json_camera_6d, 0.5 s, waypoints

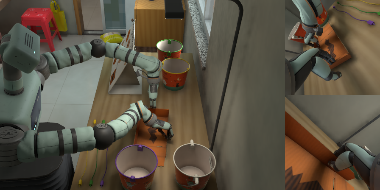R 116 196 1375, 22 79 57, 94 -3 -33, 0, tips 11 35 102, 18 42 105, 1 45 104. L 46 41 1496, -2 60 80, -11 -79 60, 35, tips 13 -15 104, 17 -63 105, 3 -63 105. Base. Camera 1041, 0 -78 -63
{"right": {"position": [0.116, 0.196, 1.375], "rotation": [0.241, -0.614, 0.751, 0.945, -0.028, -0.326], "gripper": 0.000, "thumb": [0.011, 0.035, 0.102], "index": [0.018, 0.042, 0.105], "middle": [0.001, 0.045, 0.104]}, "left": {"position": [0.046, 0.041, 1.496], "rotation": [-0.993, 0.077, -0.084, -0.112, -0.794, 0.598], "gripper": 0.035, "thumb": [0.013, -0.015, 0.104], "index": [0.017, -0.063, 0.105], "middle": [0.003, -0.063, 0.105]}, "base": [0.000, 0.000, 0.000]}

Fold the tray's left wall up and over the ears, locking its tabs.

{"right": {"position": [0.115, 0.203, 1.381], "rotation": [0.240, -0.609, 0.755, 0.948, -0.018, -0.317], "gripper": 0.000, "thumb": [0.017, 0.062, 0.088], "index": [0.015, 0.020, 0.094], "middle": [0.004, 0.035, 0.099]}, "left": {"position": [0.047, 0.045, 1.500], "rotation": [-0.994, 0.076, -0.083, -0.111, -0.795, 0.596], "gripper": 0.035, "thumb": [0.013, -0.015, 0.104], "index": [0.018, -0.064, 0.105], "middle": [0.003, -0.064, 0.105]}, "base": [0.000, 0.000, 0.000]}
